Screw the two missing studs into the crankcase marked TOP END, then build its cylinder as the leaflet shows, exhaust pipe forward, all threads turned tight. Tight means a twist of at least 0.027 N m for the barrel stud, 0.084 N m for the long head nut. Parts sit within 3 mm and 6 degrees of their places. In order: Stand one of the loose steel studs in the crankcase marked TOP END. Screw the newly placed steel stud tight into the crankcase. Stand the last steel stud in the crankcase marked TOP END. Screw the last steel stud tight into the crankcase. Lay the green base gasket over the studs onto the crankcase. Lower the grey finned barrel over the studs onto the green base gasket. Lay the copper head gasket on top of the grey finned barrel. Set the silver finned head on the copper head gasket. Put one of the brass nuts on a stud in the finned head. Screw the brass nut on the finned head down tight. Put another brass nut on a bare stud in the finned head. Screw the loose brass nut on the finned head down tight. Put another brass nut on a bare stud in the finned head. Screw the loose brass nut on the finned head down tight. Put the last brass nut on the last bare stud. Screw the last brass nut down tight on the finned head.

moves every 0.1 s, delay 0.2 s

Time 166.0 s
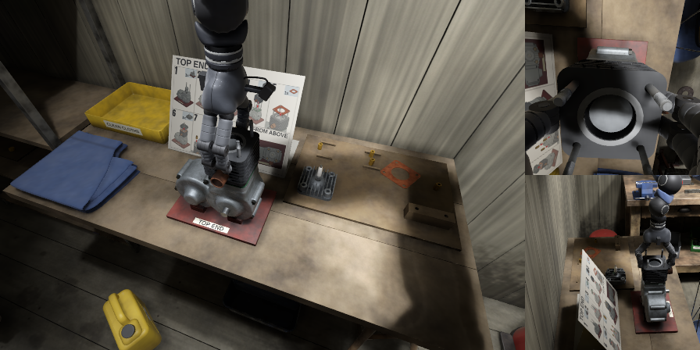C548 R483590352498600500466499406095t500438677i515556679m485556678e586466328

Rt500499500i500501500m500501500
R499501499t500498500i500502500m500502500
Rt500497500i500503500m500503500
Rt500496500i500504500m500504500
Rt500492500i500510500m500510500
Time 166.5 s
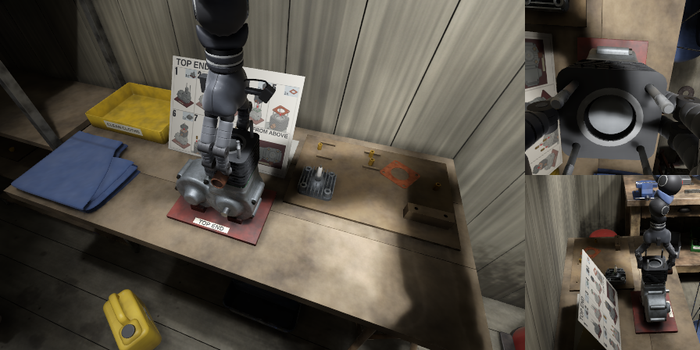C548 R483591353498600500466500406099t500436677i515558678m485558678e586466328

Rt500495500m500508500
Rt500498500i500506500
hold
hold
hold
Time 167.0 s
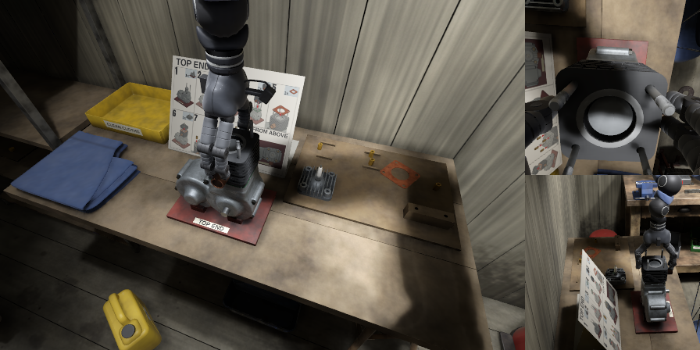C548 R483591353498600500466500406114t500431677i515568679m485567678e586466328

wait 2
R499487499
R499473499
R498457499
R501450500500501500500t500505500i500497500m500497500e505476478
R514455503500503500500t500513500i500489500m500489500e514479477
R529469507500505499500e525488480
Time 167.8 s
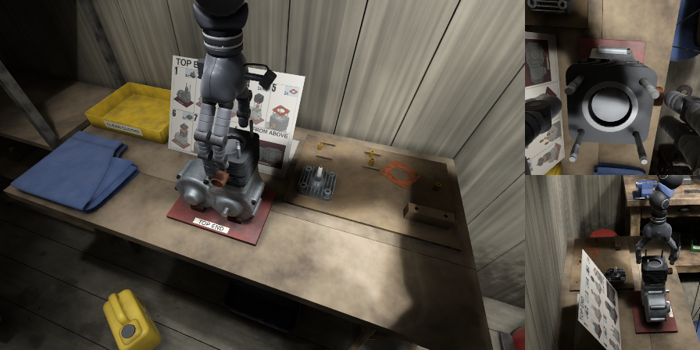C548 R483582352497600500466500406114t500431677i515568679m485567678e588462324

R546483513499507499500i500489500m500489500e537497482
R556494515499507499500t500504500i500489500m500489500e542503484
R560503515500507499500t500503500i500490500m500490500e545508486
R558511514500507499500t500504500i500496500m500495500e542512489
R555521513500507499500t500507500i500496500m500496500e539516493
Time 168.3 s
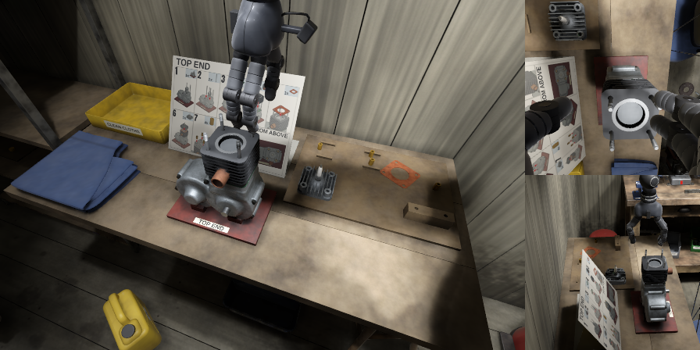C548 R501567358498600500458499409089t500443677i515555679m485554678e603456313

R552528513500507499500t500501500i500496500m500496500e537520496
R551532513500507499500t500510499i500488499m500488499e535522497
R551533513500507499500t500502500i500499500m500499500e534523496
R552532512500507499500t500511499i500494499m500494499e533524495
R552532512500507499500t500499500i500505500m500506500e532524495
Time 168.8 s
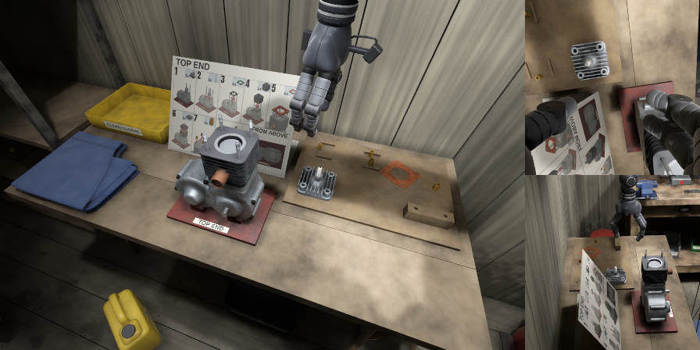C548 R530579365498600500447499415074t500449677i515546678m485545678e623465309

R552532512501507499500e531524494
R551532512501507498500e529524494
R551532512501507498500e528525493
R551531513500507499500e527525493
R552532513500506499500e526525493
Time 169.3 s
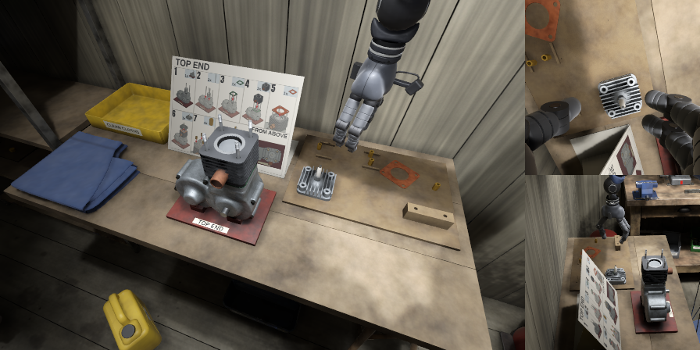C548 R557597372498600500436499423071t500452677i515546678m485546678e640477306

R552532513500506499500e524524493
R552532512501507499500e523525493
R550530512501507499500e521524493
R547529511501507499500e519525495
R541525510500506499500e521535497
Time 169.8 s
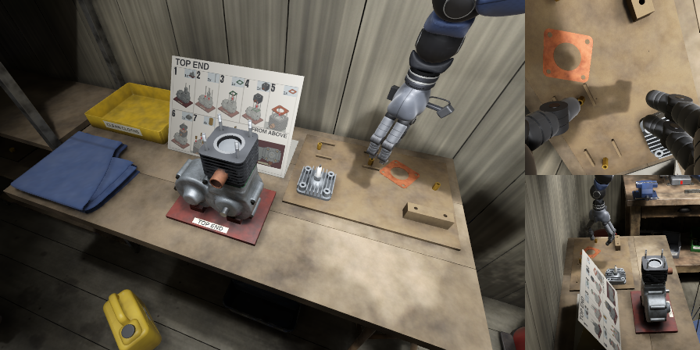C548 R585614379499600499428498431072t500452677i515547678m485547678e653489301

R531523507500504499500e518534499
R521523505501503499500
R510517502501502499500
R503512500
R499506500
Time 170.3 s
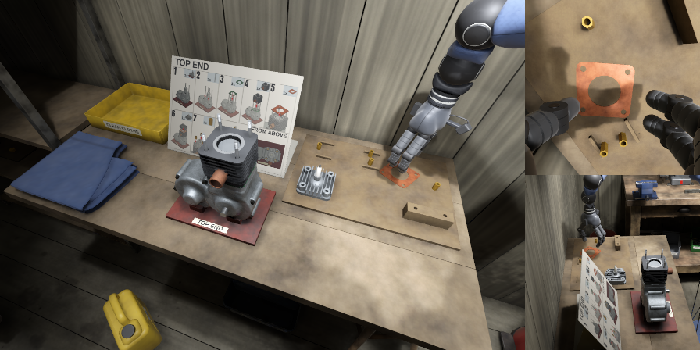C548 R604628385499600499422498438072t500452677i515547678m485547678e661503299

hold
hold
R499498499
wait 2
R499498500
hold
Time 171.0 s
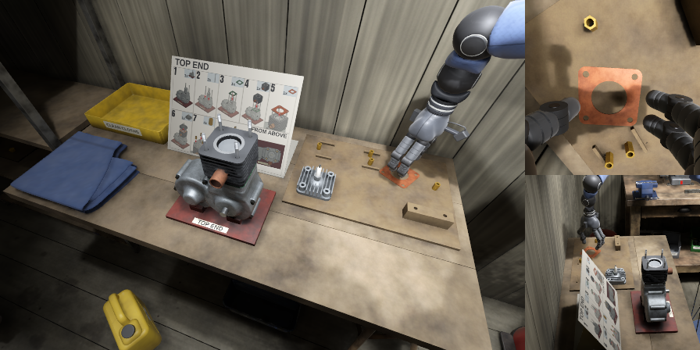C548 R605632385499600500421499438072t500452677i515547678m485547678e662506300

hold
R499498499
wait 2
R498500502500500499500
R497504503
R497512502500500499500
R499519500
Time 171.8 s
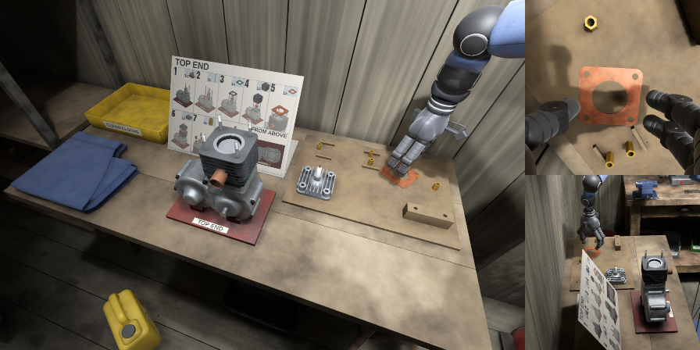C548 R605632385500600500421499438072t500452677i515547678m485547678e662505301

R500518499
R499514499
R499508499
R499505499e502510502
R499502499e505514500
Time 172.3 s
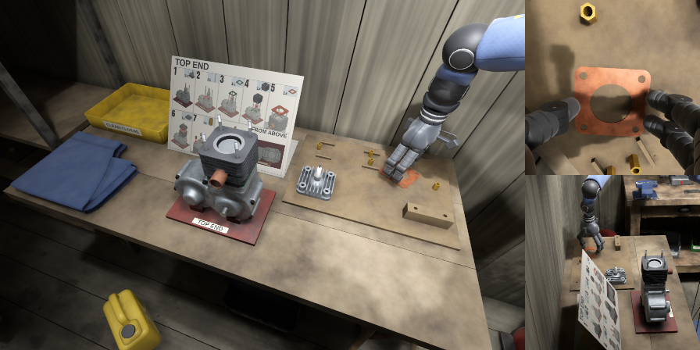C548 R605640386500600499421500438072t500452677i515547678m485547678e661510303

R499502499t500504494i500496494m500496495e505515500
R499504499t500505493i500495493m500494493e503512501
R499505499t500505493i500495493m500494493
Rt500504496i500501501m500497495
Rt500504501i500497501m500498501
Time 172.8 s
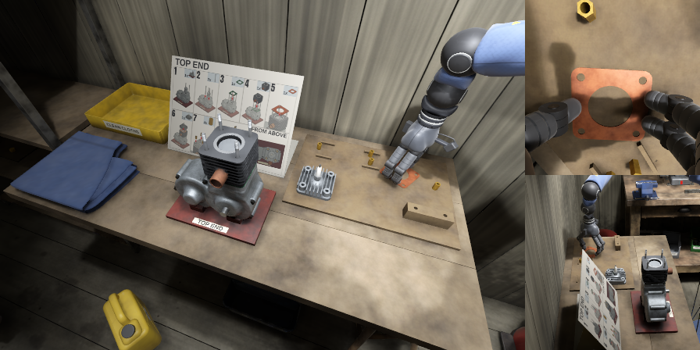C548 R605642386500600499421500438066t500454672i515544674m485544674e663515304

Rt500507501i500495501m500495502
hold
R499498499t500508499i500495499m500494500
R499495499
R499491500
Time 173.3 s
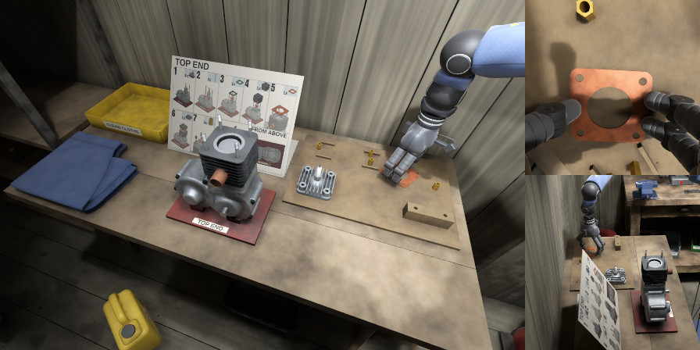C548 R605643386500600500421500438067t500454671i515544673m485544673e663515304

R499487500
R498484499
R498483499
R498483500
R499487500
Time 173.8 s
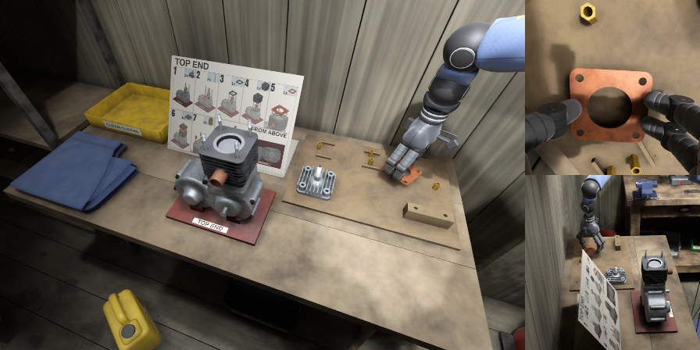C548 R605639386500600500421500438066t500455671i515544673m485544673e663513302

R499492499
hold
hold
hold
R491493497500499499500
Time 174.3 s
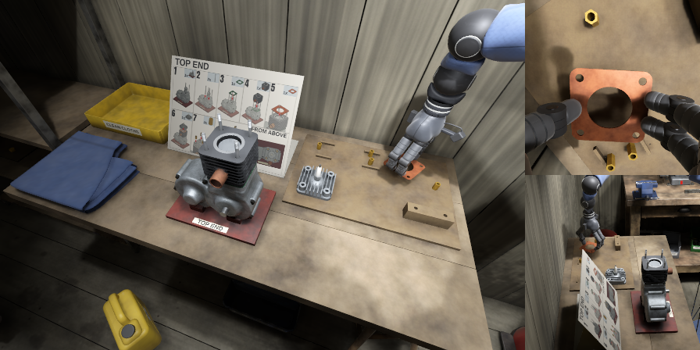C548 R605634386500600500421500438066t500454671i515544673m485544673e663511301

R481486495500498499500
R468477493500497500500e490486506
R460471491500496500500
R455467489500494500500
R452466488500493500500
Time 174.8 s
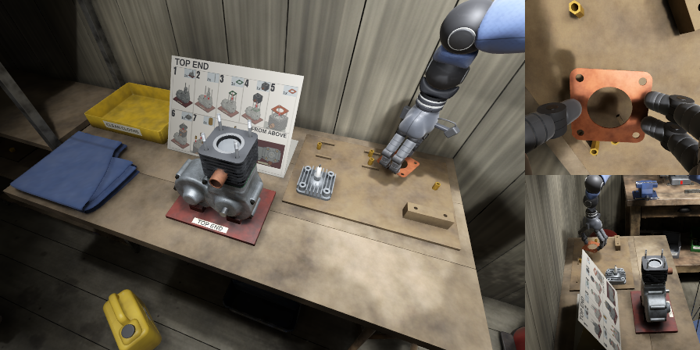C548 R596628384501600500423501436066t500454671i515544673m485544673e661507303

R452465488500494501500e482480509
R452466488499494501500e480479510
R452465488499494501500e474469508
R451466489500494500500e469462506
R451464489500494500500e470466506
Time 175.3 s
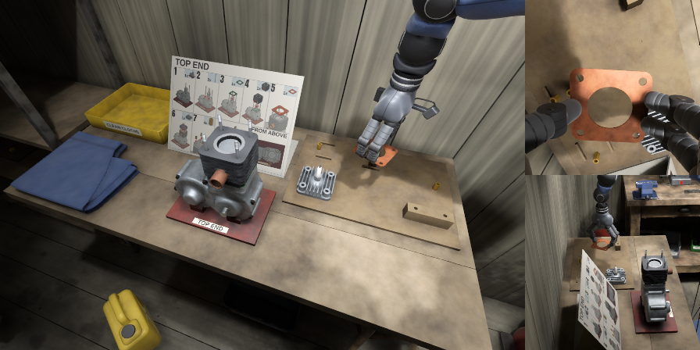C548 R572611378501600500431501428066t500454671i515544673m485544673e651496307

R452465488499494501500e474475507
R452466488499494501500e476480507
R452466488500494501500e474480507
R451466488500493501500e473480506
R452466488500493500500
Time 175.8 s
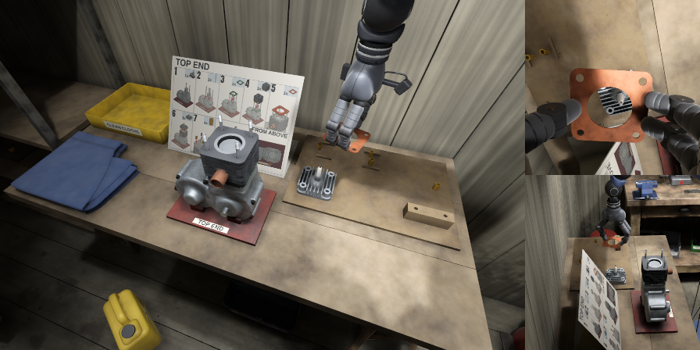C548 R548594372501600500439501421066t500455671i515544673m485544673e636479311

R452466488499494500500
R452466488499494501500
R453466489500494501500e470481503
R453467488500494501500e464471496
R449474487500494500500e458468494
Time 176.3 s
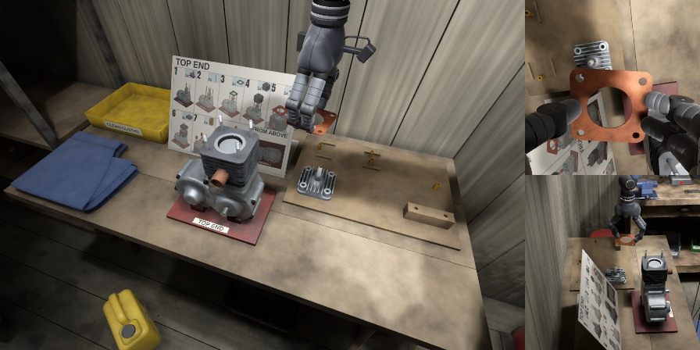C548 R524577366500600500449500414066t500455671i515544673m485544673e620468314

R445482486500494500500e457478501
R443492486500494501500e459490510
R444497487500494501500e462497513
R449497487499494501500e464498512
R454494488500495501500
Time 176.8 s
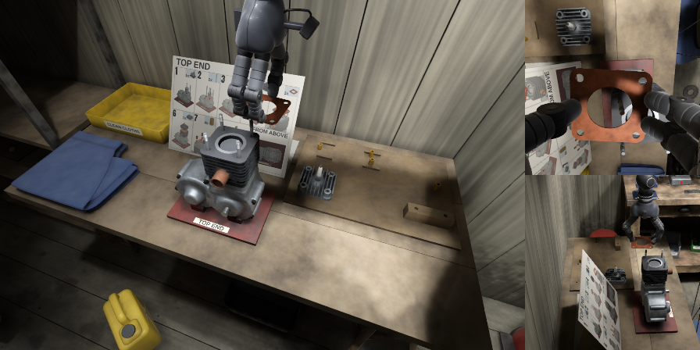C548 R497568359501600500458501409066t500455671i515544673m485544673e598455314

R464495490500496501500
R473502492500496501500
R484507496
R493509499500499500500
R498506499
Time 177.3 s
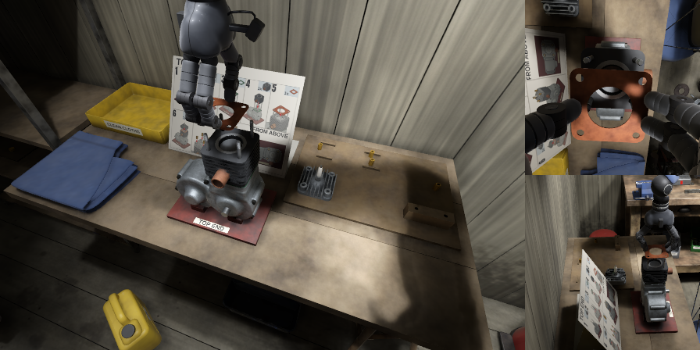C548 R478568354500600500466500406066t500455671i515544673m485544673e582454319

hold
hold
hold
hold
hold
R499500500
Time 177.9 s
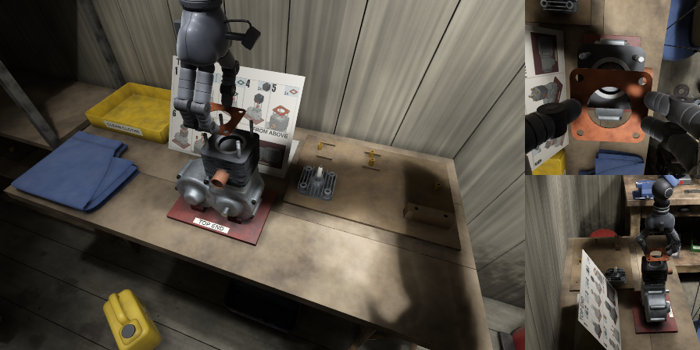C548 R477570354500600500466500406066t500455671i515544673m485544673e581455320

hold
R499500499
hold
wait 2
R507499496501500500500
R514500493
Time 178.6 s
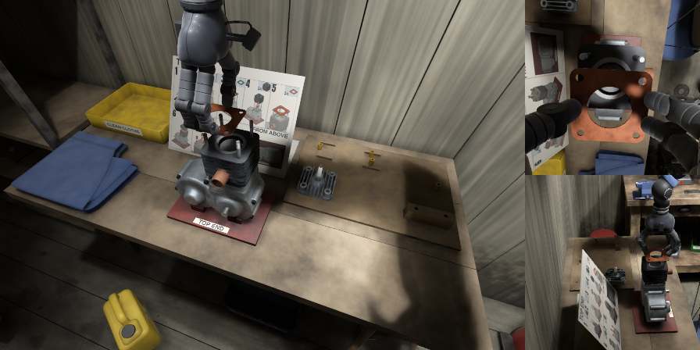C548 R477570354500600500466500406066t500455671i515544673m485544673e581456321

R513502493501499500500
R507504496
R501504498
R499503499e500501500
Re500500499
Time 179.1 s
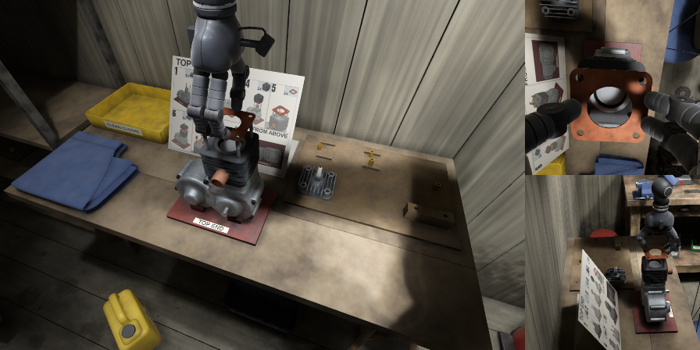C548 R482572353500600501467501406066t500455671i515544673m485544673e586456320

R499499499
hold
hold
R498500499500501500500
R498501499
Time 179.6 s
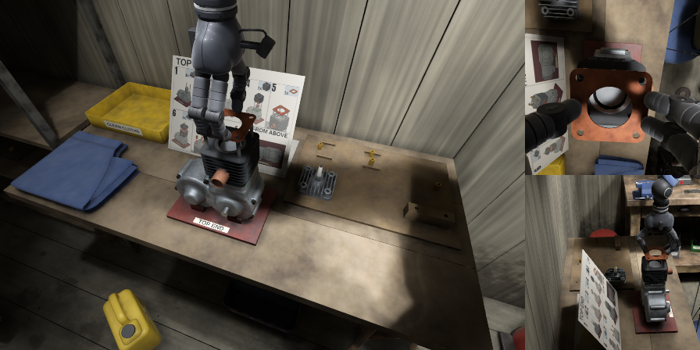C548 R483572352500600501467501406066t500455671i515544673m485544673e586456319

R499503499
R499504499
R499504499
R499503499
hold
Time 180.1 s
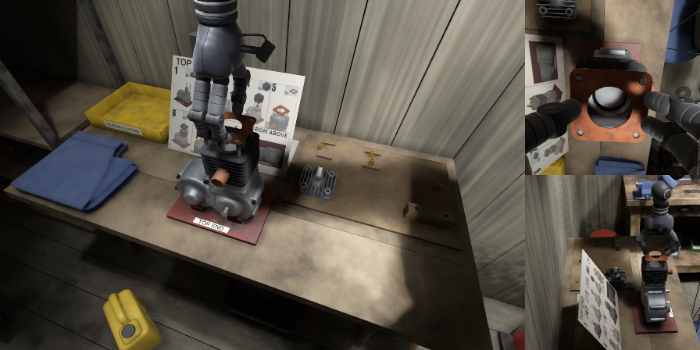C548 R483574352500600501466501406066t500455671i515544673m485544673e586457320

hold
R498499499
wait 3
R499505499
R499512499
R499516499
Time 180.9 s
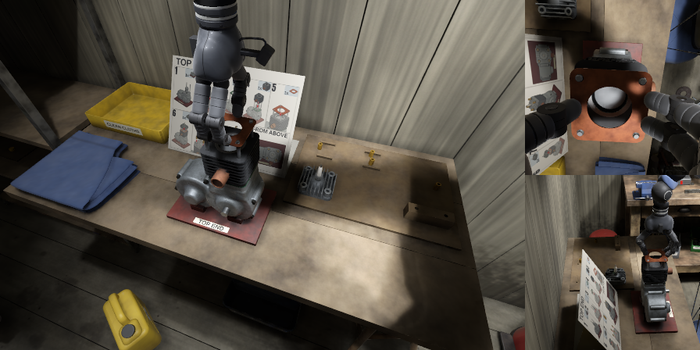C548 R483575352500600501466501406066t500455671i515544673m485544673e586457321

R498515499
R498512499
R499508499
R499504499e499501502
R499503499t500506499i500496499m500496499
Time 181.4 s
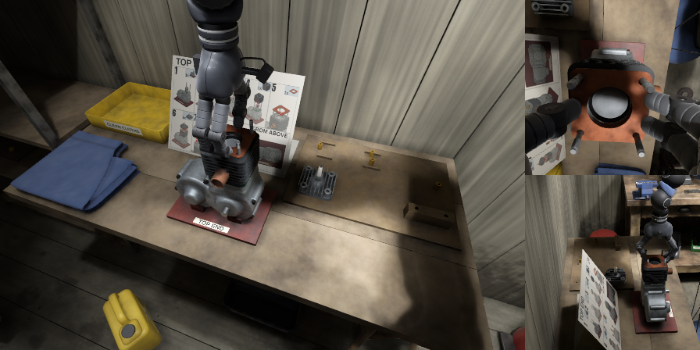C548 R482582352500600501466501406066t500455671i515544673m485544673e585461324

R498499499t500502500i500499500m500499500
R499497499t500499501i500501501m500501501
R499496499t500498504i500503504m500503504
Rt500496505i500504505m500504505
Rt500490504i500510504m500510504
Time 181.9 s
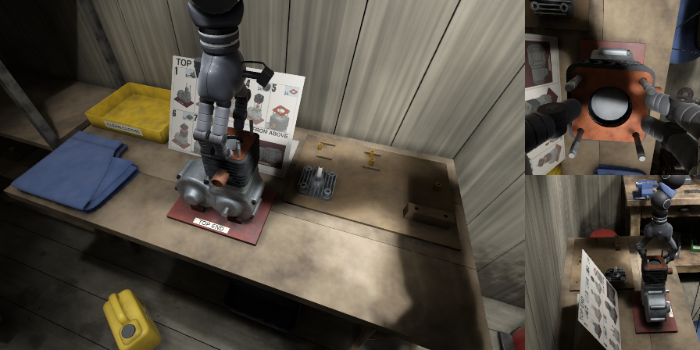C548 R483583352500600501466501406067t500454672i515544673m485544674e585462325

Rt500489502i500510502m500510502
hold
Rt500496500
R499497499
R499487499
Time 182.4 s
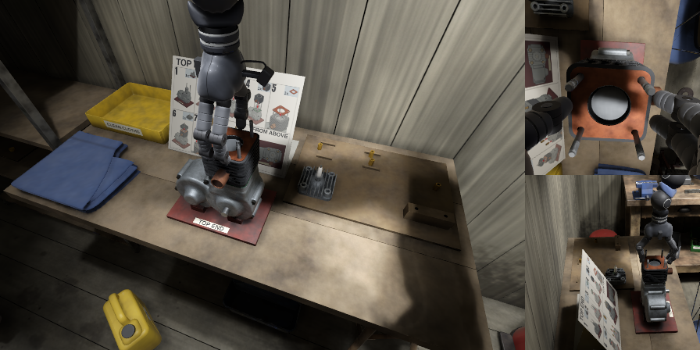C548 R483583352500600501466501406091t500442677i515556678m485556678e585461325

R499475500500499500500t500496500i500505500m500505500
R503463501500493500500t500487500i500513500m500513500
R510458503500485500500t500486500i500514500m500513500e509477475
R529471511500477499500t500490500
R547490518500471499500
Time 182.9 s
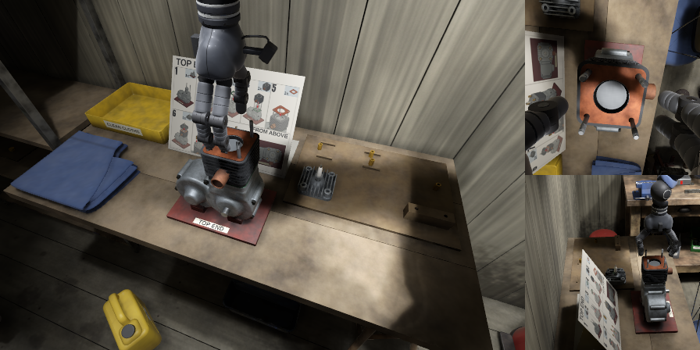C548 R484572353499600501473501404106t500435677i515564679m485564679e587457320

R556510522500468500500
R554521521500468500500e534507492
R547534518501468499500e526510498
R539543515501469499500e521515505
R535548513501469499500e518519510
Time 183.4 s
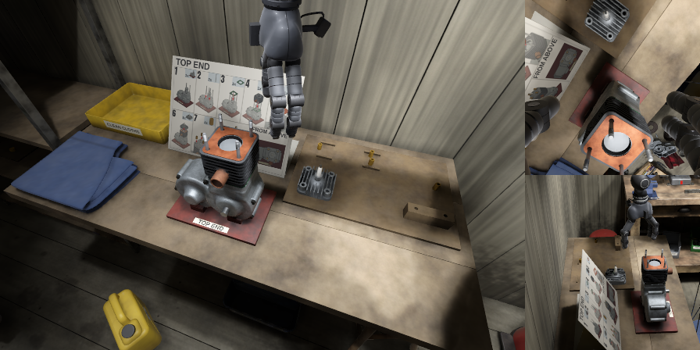C548 R508573363499600500525500403119t500428677i515571678m485570678e601454311

R535550513501469499500e518521510
R536549513501469499500e517521510
R536549512501470500500e516522511
R533544512501472500500
R528540510501475500500
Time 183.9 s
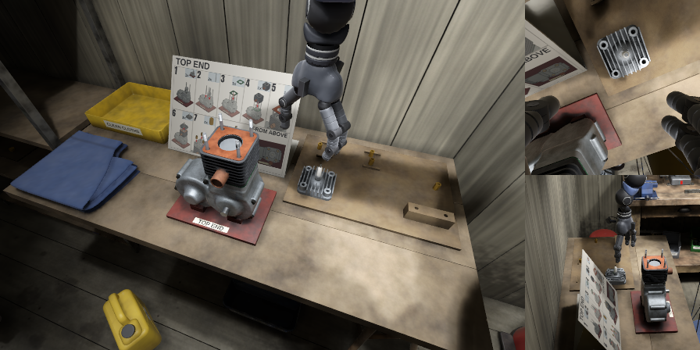C548 R528598370500600499573500432119t500428677i515571678m485570678e611463315

R520534508501479499500
R513528504501484499500e508521511
R505520502501491499500e511523511
R502514500501495500500e512522509
R500506500e508513505
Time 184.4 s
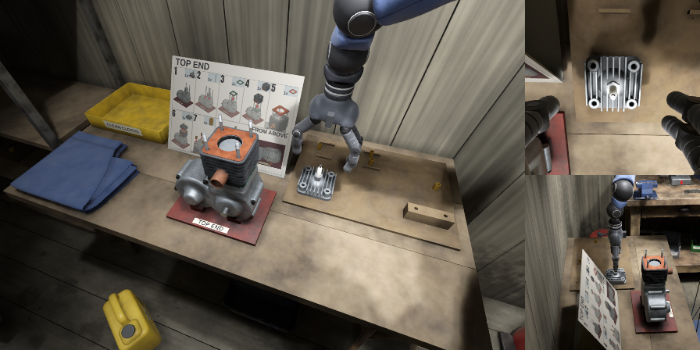C548 R540617375500600499593500464119t500428677i515571678m485570678e617472320

R499501499
hold
hold
hold
hold
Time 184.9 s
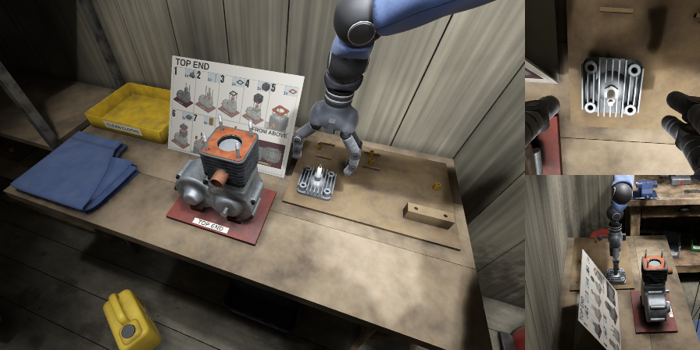C548 R540620375500600500594500467119t500428677i515571678m485570678e620478322

R499509500500500499500
R498519500
R498524500
R499523500
R499523499
R499523498
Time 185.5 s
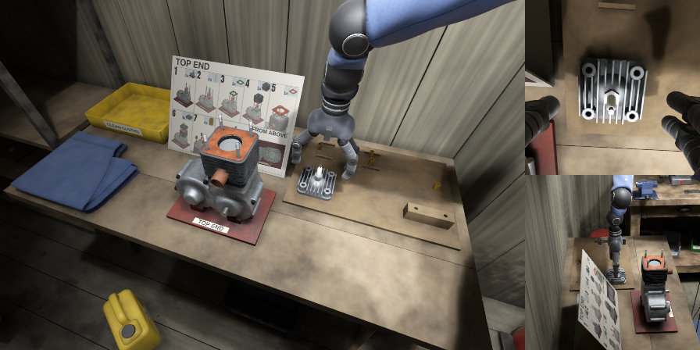C548 R540627375500600500594499467119t500428677i515571678m485570678e618482325

R499520499e504524511
R499518499e509529510
R499513499e508523507
R500509499e503514505
R499504499e501507503
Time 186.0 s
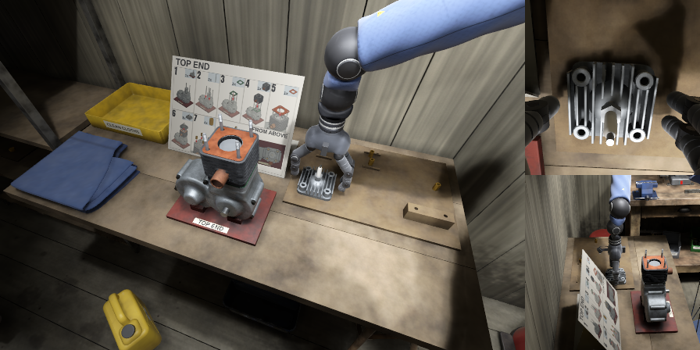C548 R540638375500600500594500467119t500428677i515571678m485570678e620492331

R498502499e500505502
Re500504501
Rt500505500i500497500m500497500
Rt500513500i500489500m500489500
Ri500489500
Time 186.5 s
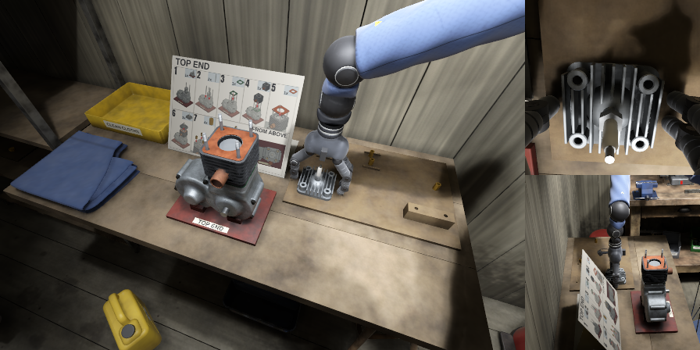C548 R540641375500600500594500467119t500428677i515571678m485570678e621496332

Ri500489500m500489500
Rt500493500i500489500m500489500
Rt500493500i500501500m500500499
Rt500507500i500493500m500493500
Rt500523499i500485499m500485499
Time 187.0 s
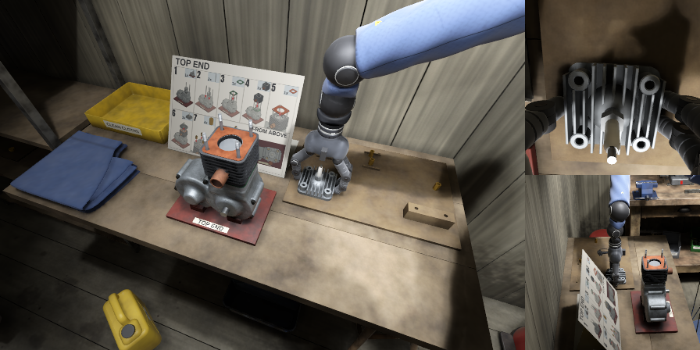C548 R540641375500600500594500467099t500437677i515559678m485559678e621495332

Rt500537496i500473497m500473497
Ri500474497
Rt500535496i500472497m500471497
R499495499
R499490499t500534496
R499484499
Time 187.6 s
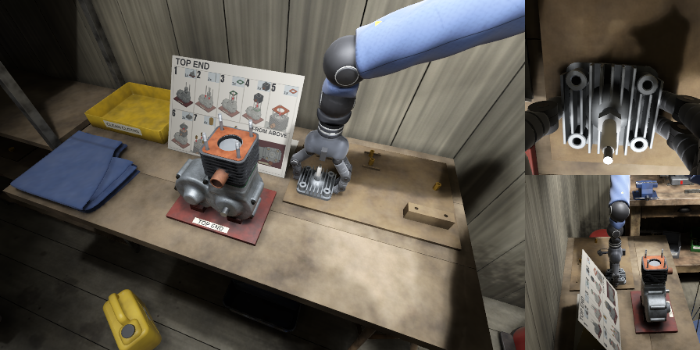C548 R540641375500600500594500467095t500438677i515556678m485556678e621496332

R499480499
R498478499
R498480500
R499486500
R499492499
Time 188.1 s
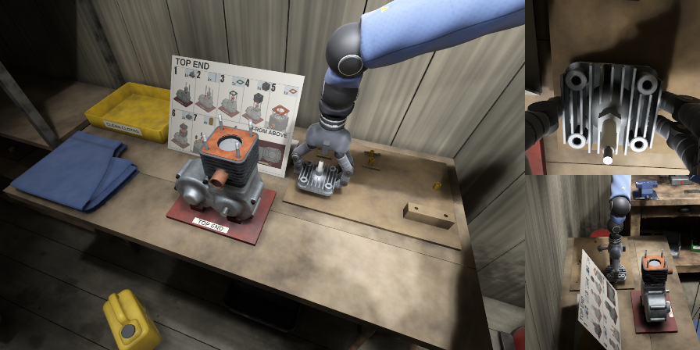C548 R540635375500600500594500467095t500438677i515556678m485556678e622491329

hold
hold
hold
R495487498
R491476496
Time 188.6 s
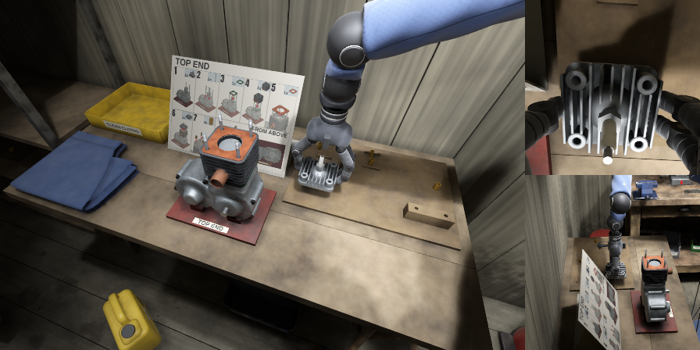C548 R540631375500600500594500467095t500438677i515556678m485556678e622490328

R485461493e493477491
R481452491e490472488
R479445491e489470486
R478443490e490470484
R478442490e489470484
